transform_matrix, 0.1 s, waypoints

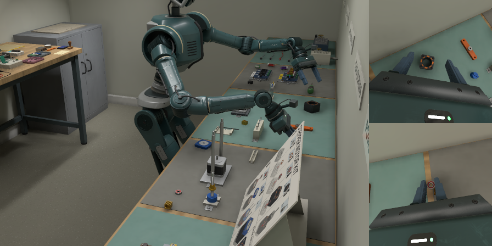R 650 -360 62, 67 5 -74, 7 -100 0, 21. L 664 151 147, 52 -44 -73, -65 -76 0, 80. Base. Camera 701 -1765 714, -31 86 -40, 94 33 0
right matrix: 0.736 0.070 0.674 0.650 0.052 -0.998 0.046 -0.360 0.675 0.001 -0.737 0.062; gripper: 0.021
left matrix: 0.562 -0.646 0.516 0.664 -0.473 -0.763 -0.440 0.151 0.679 0.003 -0.734 0.147; gripper: 0.080
base: 0.000 0.000 0.000

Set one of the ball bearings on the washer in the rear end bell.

right matrix: 0.704 0.290 0.648 0.613 0.216 -0.957 0.194 -0.288 0.677 0.003 -0.736 0.070; gripper: 0.012
left matrix: 0.562 -0.646 0.517 0.665 -0.473 -0.763 -0.440 0.150 0.679 0.003 -0.734 0.147
